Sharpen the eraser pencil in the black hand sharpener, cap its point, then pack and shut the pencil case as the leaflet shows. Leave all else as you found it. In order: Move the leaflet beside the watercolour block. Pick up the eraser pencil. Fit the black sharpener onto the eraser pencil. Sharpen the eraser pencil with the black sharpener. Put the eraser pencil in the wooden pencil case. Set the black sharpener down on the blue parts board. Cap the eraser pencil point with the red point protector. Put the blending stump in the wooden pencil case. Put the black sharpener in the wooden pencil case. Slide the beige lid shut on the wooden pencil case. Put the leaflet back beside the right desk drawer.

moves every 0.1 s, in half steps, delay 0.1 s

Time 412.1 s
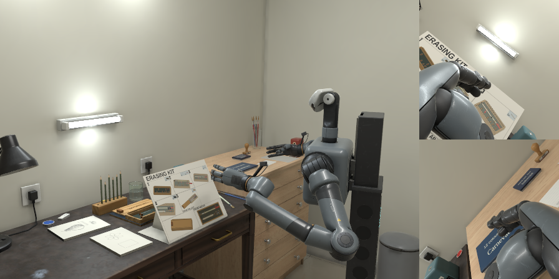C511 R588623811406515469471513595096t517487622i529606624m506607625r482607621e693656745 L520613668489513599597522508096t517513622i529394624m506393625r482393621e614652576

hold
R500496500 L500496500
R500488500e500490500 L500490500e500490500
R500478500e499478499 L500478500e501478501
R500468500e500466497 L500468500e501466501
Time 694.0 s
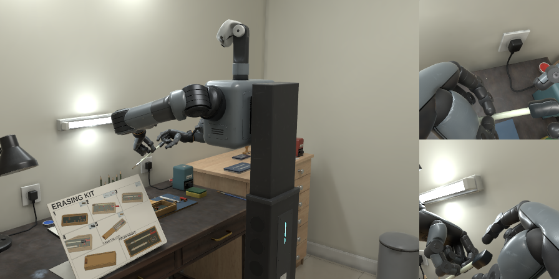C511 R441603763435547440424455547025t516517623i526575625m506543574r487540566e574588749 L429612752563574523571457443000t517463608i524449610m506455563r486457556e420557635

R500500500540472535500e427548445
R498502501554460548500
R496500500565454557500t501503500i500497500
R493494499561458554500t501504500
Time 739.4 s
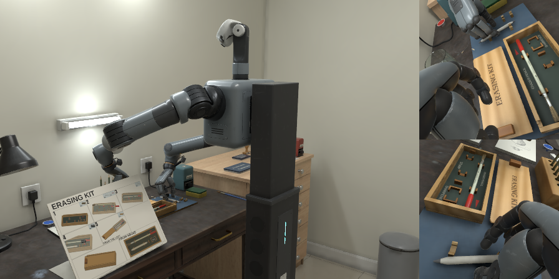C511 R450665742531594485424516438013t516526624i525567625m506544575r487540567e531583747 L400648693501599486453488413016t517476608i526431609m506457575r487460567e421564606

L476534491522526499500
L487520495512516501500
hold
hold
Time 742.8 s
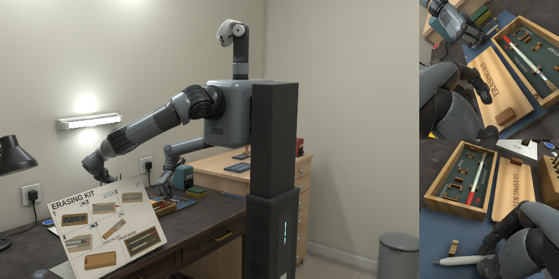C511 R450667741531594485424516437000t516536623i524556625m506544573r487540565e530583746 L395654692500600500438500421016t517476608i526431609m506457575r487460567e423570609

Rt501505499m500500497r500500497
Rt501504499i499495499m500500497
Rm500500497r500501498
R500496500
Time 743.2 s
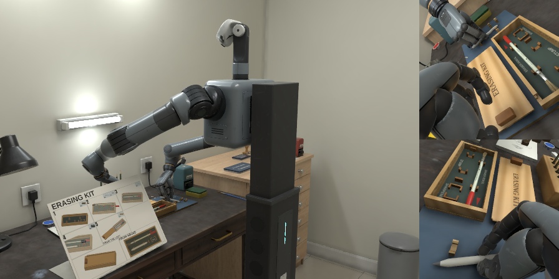C511 R450667741531594485424516437000t516536623i524556625m506544569r487540562e530583746 L395654692500600500438500421016t517476608i526431609m506457575r487460567e423570609

R500486500
R500470500
R500450500
R498446490499508498500
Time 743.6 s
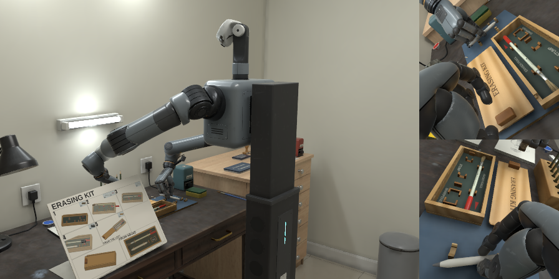C511 R450662741531594485423516438000t516536623i524556626m506544568r487541561e532583748 L395654692500600500438500421016t517476608i526431609m506457575r487460567e423570609

R493460475498522496500t502505499i500494498
R488476459498538495500t502506498
R485490447497550493500t502507498i499493497m500500499r500500499
R481498438497556493500t502508498i500492497m500500498r500501498
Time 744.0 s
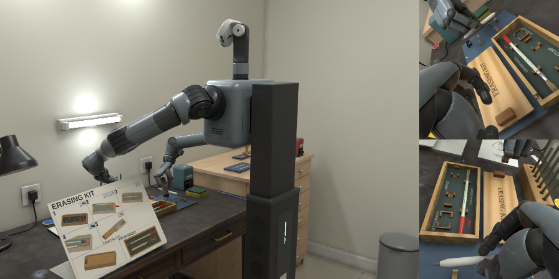C511 R448655735530593478413518455000t516536623i524555625m506544568r487541561e538583751 L395654692500600500438500421016t517476608i526431609m506457575r487460567e423570609

R482500436497558493500t502509498i499491497m500500497r500501498
R482500436497560493500t502510497i499491496r500501498
R481500434497560493500i499490496m500501498r500501498
R483502433497560493500
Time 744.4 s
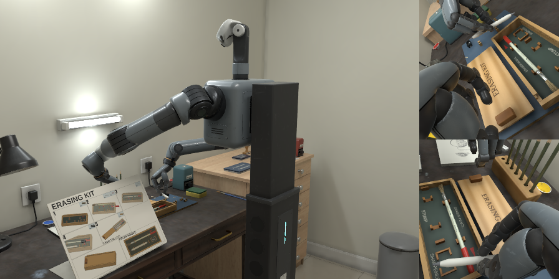C511 R444655720522591465403523496000t516537623i524555625m506544565r486543558e544589747 L395654692500600500438500421016t517476608i526431609m506457575r487460567e423570609

R484502435497558493500
R484502435497558493500
R484502435497560493500
R484502435499560492500
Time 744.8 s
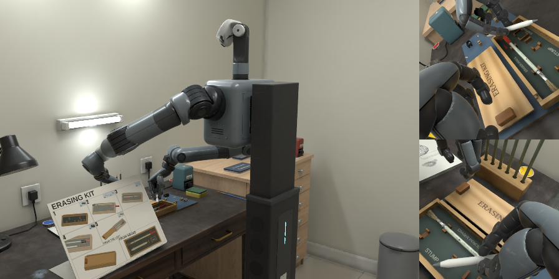C511 R439655706509589455412528538000t516537623i524555625m506545564r486543557e546598735 L395654692500600500438500421016t517476608i526431609m506457575r487460567e423570609

R483502433498560490500e483528427
R485506437496554491500e476514447
R488516448499544494500e477506462
R493524466500530496500e484504468
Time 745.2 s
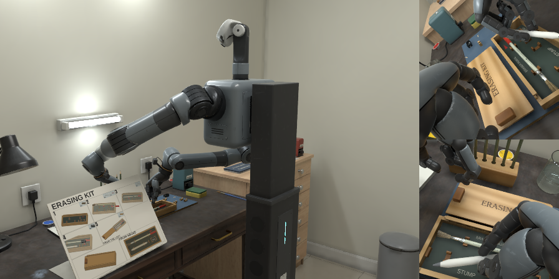C511 R435656692494588453436533570000t516537623i524555625m506545564r486543557e543604721 L395654692500600500438500421016t517476608i526431609m506457575r487460567e423570609

R498526486499514498500e494504481
R501522497t502508498i499492497m500500499r500500499
R502512499t502505498i499495498m500499500r500499500
Rt503504499i500496499m500499502r500499502
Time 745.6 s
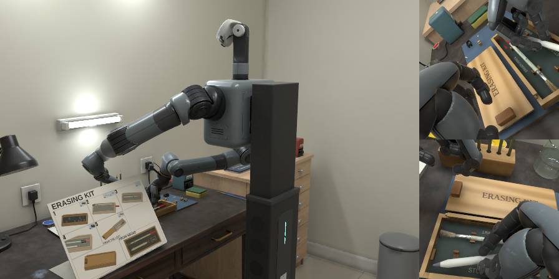C511 R435661689490588453444534576000t516536623i524555625m506545564r486543557e541605716 L395654692500600500438500421016t517476608i526431609m506457575r487460567e423570609

R500500500m500499503r500499503
Rt502505499m500500503
R500500500500502500500t501505499m500500502r500499502
R500500500500508500500
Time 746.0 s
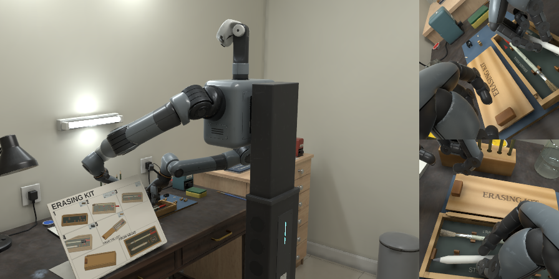C511 R434661689490588453444534576000t517536624i524556626m506544567r487542559e541605716 L395654692500600500438500421016t517476608i526431609m506457575r487460567e423570609

R499502498502514499500
R498502496501520497500
R500504496501522497500
R500504496502520499500
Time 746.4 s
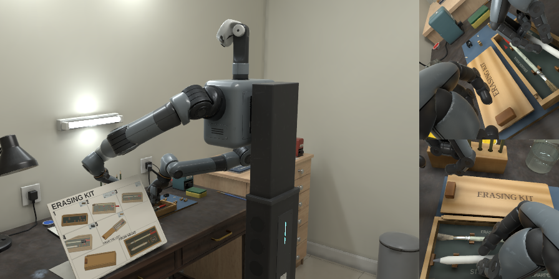C511 R434661688486588455454534582000t517536624i524556626m506544567r487541560e541605713 L395654692500600500438500421016t517476608i526431609m506457575r487460567e423570609

R501506497502514499500
R500506500500506500500
hold
R500502500
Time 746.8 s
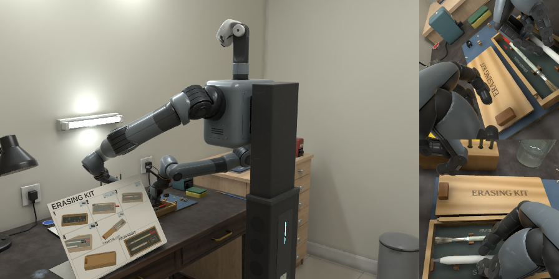C511 R434662688482589457461534586000t517536624i524556626m506544567r487541560e540606710 L395654692500600500438500421016t517476608i526431609m506457575r487460567e423570609

hold
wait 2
R500500500500498500500
R499502503500492500500
R499504503498490501500
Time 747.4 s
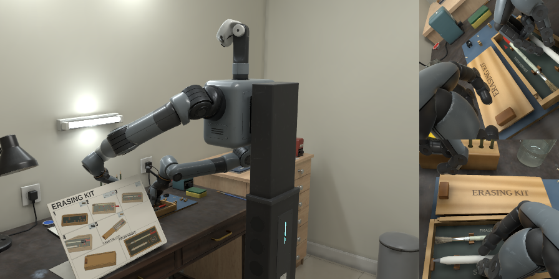C511 R434662688482589457460534585000t517536624i524556626m506544567r487541560e540606710 L395654692500600500438500421016t517476608i526431609m506457575r487460567e423570609

R500508500
R500510500
R502510499
R500508500
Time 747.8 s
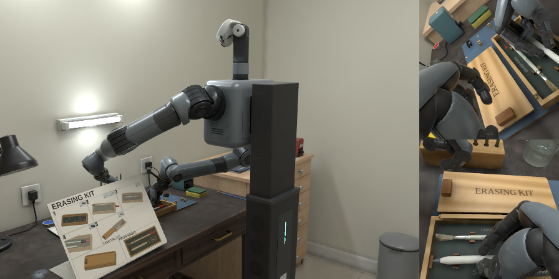C511 R434664688484588455457534583000t517536624i524556626m506544567r487541560e540606711 L395654692500600500438500421016t517476608i526431609m506457575r487460567e423570609

R499510498
R500510500
R502510499
R502510499
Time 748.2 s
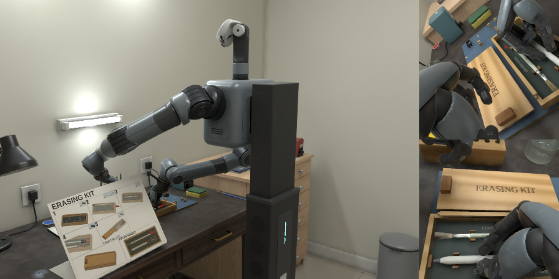C511 R434666688484588455457534583000t517536624i524556626m506544567r487541560e540606711 L395654692500600500438500421016t517476608i526431609m506457575r487460567e423570609

R502498499t500506498i499495498m500500501
R502498499
Rm500501500
Rm500500499
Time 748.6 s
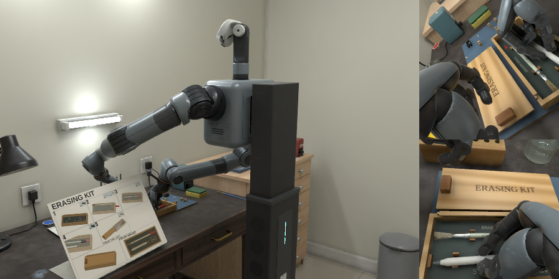C511 R434666688484588455457534583000t516536623i524556625m506544568r487541560e540606710 L395654692500600500438500421016t517476608i526431609m506457575r487460567e423570609

hold
hold
R500498500t501503499i500497499
Rt500501500i500499500
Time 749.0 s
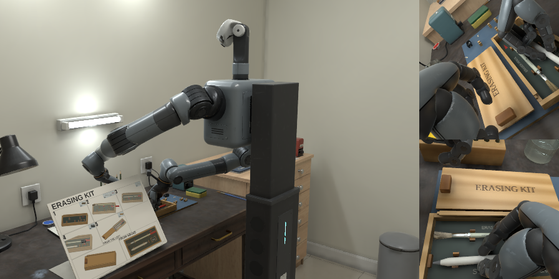C511 R434666688484588455457534583000t516536623i524555625m506544567r487541560e540606710 L395654692500600500438500421016t517476608i526431609m506457575r487460567e423570609

Rt500499500i500501500
Rt500498500i500501500
Rt500498500i500502500
Rt500497500i500503500
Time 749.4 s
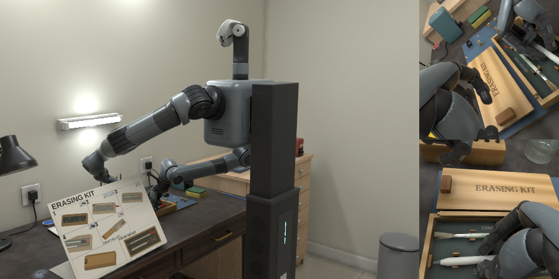C511 R434666688484588455457534583000t515535624i524557625m506544567r487541560e540606710 L395654692500600500438500421016t517476608i526431609m506457575r487460567e423570609

Rt501496500i501505500m500500503r500500502
Rt501497500m500500505r500499504
Rm500500506r500499505
Ri500503500
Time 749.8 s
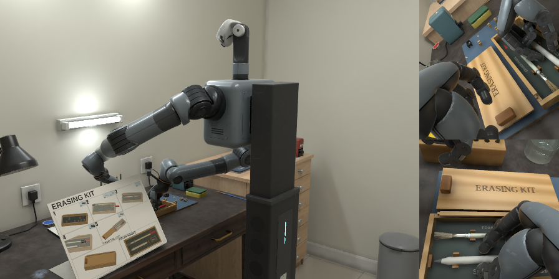C511 R434666688484588455457534583004t516531624i525560625m506544570r487541562e540606710 L395654692500600500438500421016t517476608i526431609m506457575r487460567e423570609

R501494502r500500502
R501484502m500500501
R501472508502498499500t500495500i500505500m500500501r500500501
R506462524506498499500t500493500i500506500
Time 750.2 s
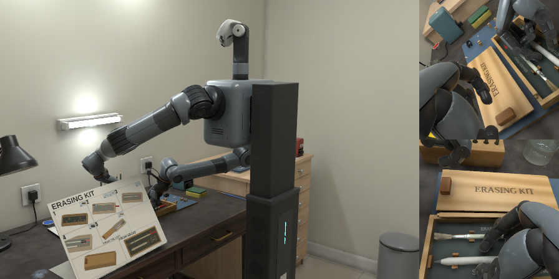C511 R434665688484588456457534583006t516531624i525563625m506544574r487540566e540606711 L395654692500600500438500421016t517476608i526431609m506457575r487460567e423570609

R512466552510496498500e509494540
R520482583515494495500i500502500e510484572
R522492604520492496500e518484564
R524496612522492495500
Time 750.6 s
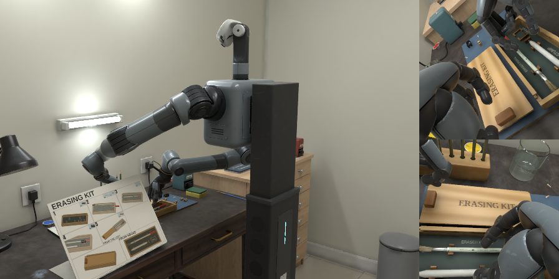C511 R437658699487592462455528585016t516524624i525569625m506544575r487540567e542604720 L395654692500600500438500421016t517476608i526431609m506457575r487460567e423570609

R525496609521492493500
R527496609522492495500
R527496609522494495500
R526496607522494495500e521478547
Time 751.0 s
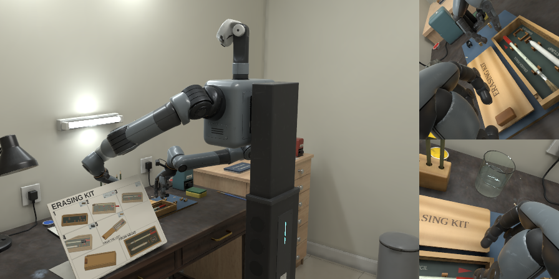C511 R442657724493597477450517585016t516524623i525569625m506544575r487540567e548601730 L395654692500600500438500421016t517476608i526431609m506457575r487460567e423570609

R525496609522492495500
R525498609522492495500
R523498595519494494500
R518498571514496496500
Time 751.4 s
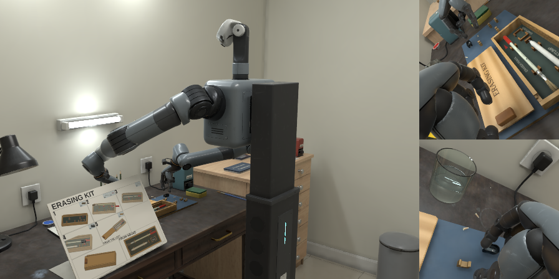C511 R448657749498600493446505584016t516524623i525569625m506544575r487540567e553596740 L395654692500600500438500421016t517476608i526431609m506457575r487460567e423570609

R511498545510498498500
R504498520
hold
hold
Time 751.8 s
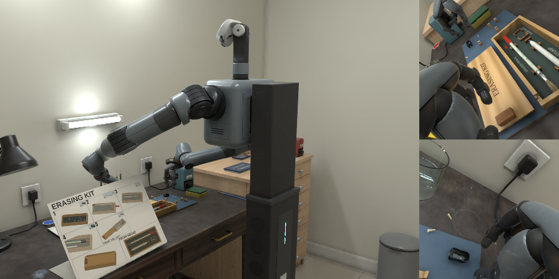C511 R451656760500600500444500583016t516524623i525569625m506544575r487540567e554594743 L395654692500600500438500421016t517476608i526431609m506457575r487460567e423570609

R486514493
R474528490e470504492
R474534492e469504490
R484534494e477504488
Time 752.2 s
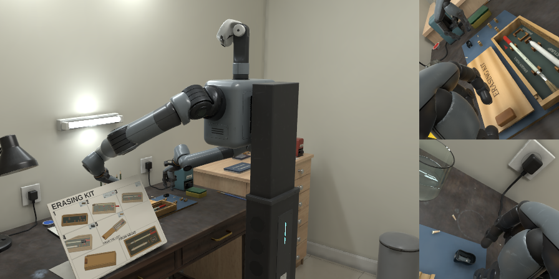C511 R448659759500600500445500583016t516524623i525569625m506544575r487540567e551595742 L396654692500600500438500421016t517476608i526431609m506457575r487460567e423570609

R491522495
hold
hold
hold
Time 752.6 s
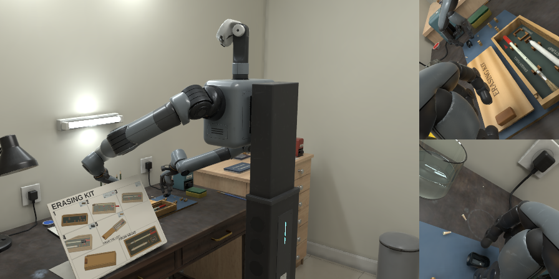C511 R445664758500600500445500583016t516524623i525569625m506544575r487540567e548595740 L395654692500600500438500421016t517476608i526431609m506457575r487460567e423570609

hold
R500506500
R502510499
R502510499
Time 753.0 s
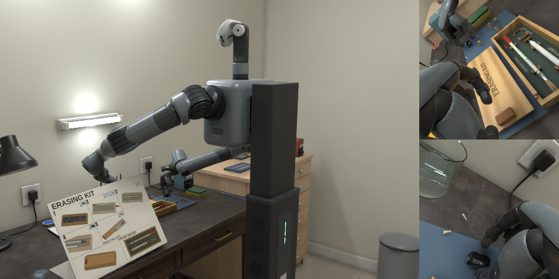C511 R446665758500600500445500583016t516524623i525569625m506544575r487540567e548595740 L395654692500600500438500421016t517476608i526431609m506457575r487460567e423570609

R500510500
R500510500
R500510500
R500512500
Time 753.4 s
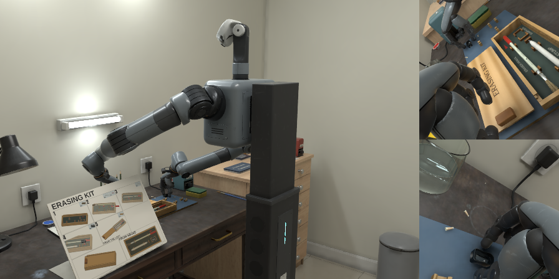C511 R446667758500600500445500583016t516524623i525569625m506544575r487540567e547596739 L395654692500600500438500421016t517476608i526431609m506457575r487460567e423570609

R500500500
hold
hold
hold
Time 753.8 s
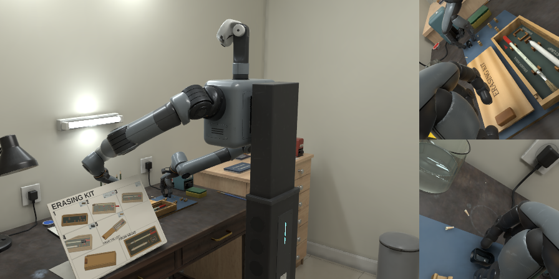C511 R446668758500600500445500583016t516524623i525568625m506544575r487540567e547596739 L395654692500600500438500421016t517476608i526431609m506457575r487460567e423570609

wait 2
R500498500
Rt501503500i500497500
R500498500t501506500i500495500
Ri499494500
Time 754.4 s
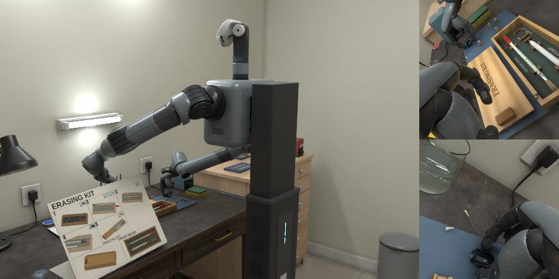C511 R446667758500600500445500583013t517525624i525567625m506544575r487540567e547596739 L395654692500600500438500421016t517476608i526431609m506457575r487460567e423570609

Rt500504500i500494500
Rt500504500i500494500
Rt500504500i500494500
Rt500504500i500494500
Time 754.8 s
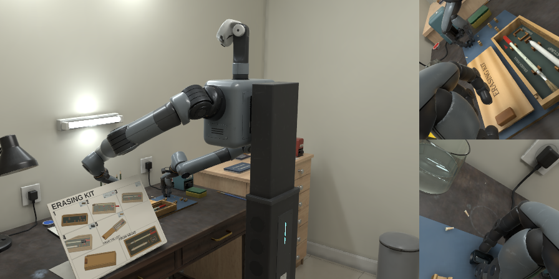C511 R446667758500600500445500583005t517531624i525560625m506544575r487540567e547596739 L395654692500600500438500421016t517476608i526431609m506457575r487460567e423570609

Rt500503499i499495498
Rt501508497i499491496m500500497r500500497
Rt502513495i499487494
Rt502513496i499488495m500500497r500500497
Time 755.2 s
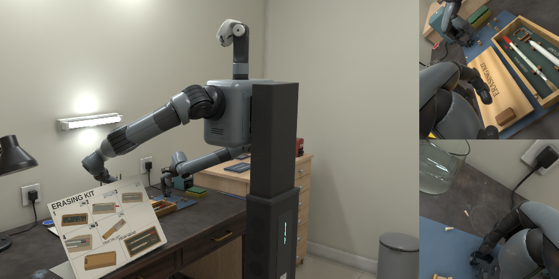C511 R446667758500600500445500583003t516531623i524558625m506544573r487540565e547596739 L395654692500600500438500421016t517476608i526431609m506457575r487460567e423570609

Rt502513496m500500497r500500497
Rt503513497m500500497r500500497
Rm500500497r500500497
hold
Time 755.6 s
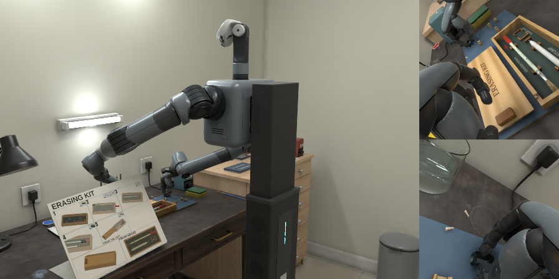C511 R446667758500600500445500583002t515532623i524557625m506544569r487540561e547596739 L395654692500600500438500421016t517476608i526431609m506457575r487460567e423570609

R500496500i499488495m500500497r500501497
R500482500
R502464499i499487495m500500497r500501498
R502452490
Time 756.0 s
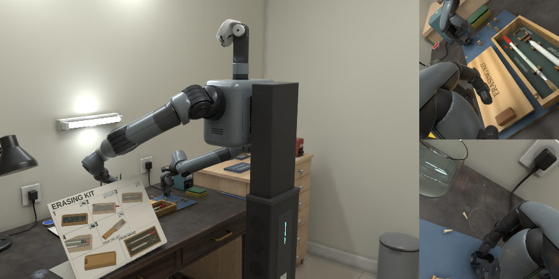C511 R446664758500600500445500583002t515532623i524558625m506544566r487541558e548596739 L395654692500600500438500421016t517476608i526431609m506457575r487460567e423570609

R502450475499500498500t504512496m500501498r500501499
R504464439499500492500
R505482408499500487500e485510481
R506494390499498487500
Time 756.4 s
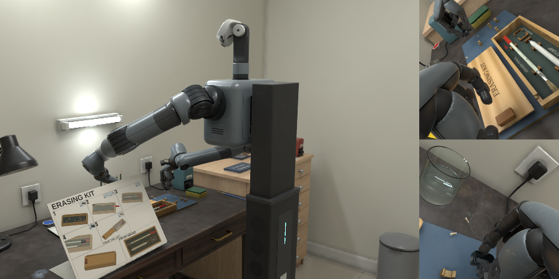C511 R447656749503600500445502583002t516532623i524558625m506545564r487542557e549596740 L396654692500600500438500421016t517476608i526431609m506457575r487460567e423570609

R506496386499498487500
R507496383499498487500
R508496385499498487500
R508500396499498487500
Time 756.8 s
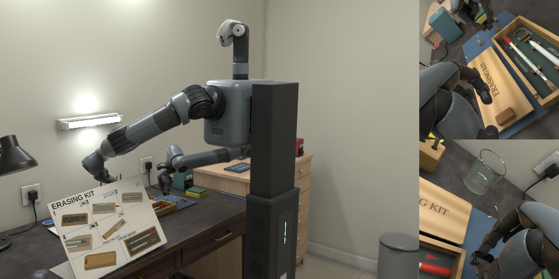C511 R448655724512599499444508582002t516532623i524558625m506545564r487542557e544600732 L395654692500600500438500421016t517476608i526431609m506457575r487460567e423570609

R505506412500498489500e470506463
R503520448499498494500
R501530482
R502530499499500498500
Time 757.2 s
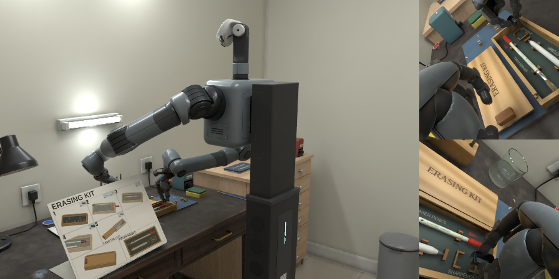C511 R449658708518598499443511582002t516532623i524558625m506545564r487542557e539601723 L395654692500600500438500421016t517476608i526431609m506457575r487460567e423569609

R501522502
R500512500
hold
hold
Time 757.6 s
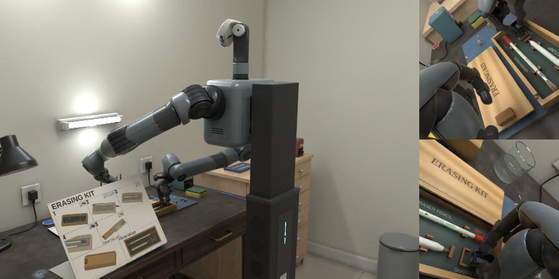C511 R449661708519598499444512582002t516532623i524558625m506545564r487542557e538602722 L395654692500600500438500421016t517476608i526431609m506457575r487460567e423570609

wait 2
R499504498
R498508495
R498508495t505513497r500501499
R498506496
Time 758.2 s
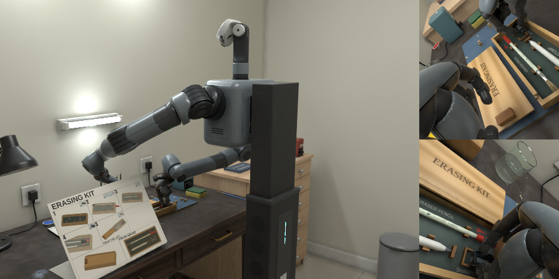C511 R449662708519598499444512582002t516532623i524558625m506545564r487542557e538602722 L395654692500600500438500421016t517476608i526431609m506457575r487460567e423570609

R497506499
R496506500
R496504500497502503500
R500504500492502506500
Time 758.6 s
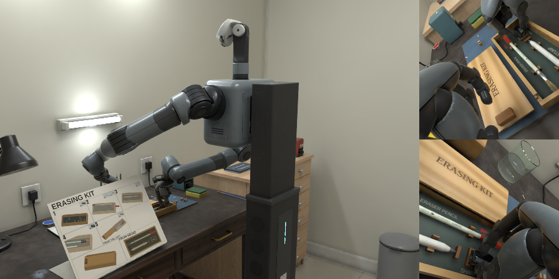C511 R449664707519598499444512582003t518532624i524558625m506545564r486543556e537602721 L395654692500600500438500421016t517476608i526431609m506457575r487460567e423570609

R503506503490502507500
R504508505492502506500t502513496
R503510503494502505500
R500500500500500500500
